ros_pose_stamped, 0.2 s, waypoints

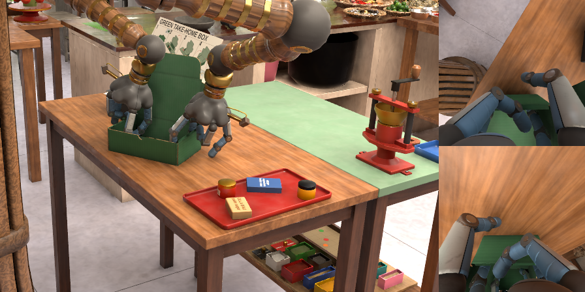R 591 -28 28, -7 23 -97, -88 44 17, 83, tips 0 -45 179, -25 0 113, 1 58 179, -60 -1 180. L 512 232 42, -12 40 -91, 48 82 31, 82, tips 0 40 179, -26 1 113, 1 -62 179, -56 -4 183. Base. Camera -630 -1225 724, 69 63 -37, 68 -73 4
right_pose: {position: {x: 0.5908, y: -0.0279, z: 0.0277}, orientation: {x: -0.514, y: 0.849, z: 0.119, w: 0.031}}
right_gripper: {position: 0.0832}
right_thumb: {thumb_x: 0.0000, thumb_y: -0.0447, thumb_z: 0.1793}
right_index: {index_x: -0.0255, index_y: -0.0002, index_z: 0.1130}
right_middle: {middle_x: 0.0013, middle_y: 0.0581, middle_z: 0.1790}
right_ring: {ring_x: -0.0595, ring_y: -0.0010, ring_z: 0.1797}
left_pose: {position: {x: 0.5120, y: 0.2322, z: 0.0423}, orientation: {x: -0.232, y: -0.949, z: -0.187, w: 0.107}}
left_gripper: {position: 0.0824}
left_thumb: {thumb_x: 0.0000, thumb_y: 0.0403, thumb_z: 0.1794}
left_index: {index_x: -0.0259, index_y: 0.0013, index_z: 0.1125}
left_middle: {middle_x: 0.0006, middle_y: -0.0618, middle_z: 0.1788}
left_ring: {ring_x: -0.0559, ring_y: -0.0042, ring_z: 0.1827}
base: {forward: 0.0000, left: 0.0000, turn_left: 0.000}

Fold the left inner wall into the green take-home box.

right_pose: {position: {x: 0.5919, y: -0.0311, z: 0.0273}, orientation: {x: -0.511, y: 0.851, z: 0.116, w: 0.029}}
right_gripper: {position: 0.0862}
right_thumb: {thumb_x: 0.0000, thumb_y: -0.0446, thumb_z: 0.1793}
right_index: {index_x: -0.0254, index_y: 0.0006, index_z: 0.1134}
right_middle: {middle_x: -0.0017, middle_y: 0.0621, middle_z: 0.1790}
right_ring: {ring_x: -0.0605, ring_y: 0.0010, ring_z: 0.1777}
left_pose: {position: {x: 0.5101, y: 0.2375, z: 0.0320}, orientation: {x: -0.232, y: -0.946, z: -0.193, w: 0.115}}
left_gripper: {position: 0.0667}
left_index: {index_x: -0.0259, index_y: -0.0017, index_z: 0.1125}
left_middle: {middle_x: 0.0068, middle_y: -0.0502, middle_z: 0.1770}
left_ring: {ring_x: -0.0459, ring_y: 0.0048, ring_z: 0.1817}
base: {forward: -0.0001, left: 0.0000, turn_left: 0.000}
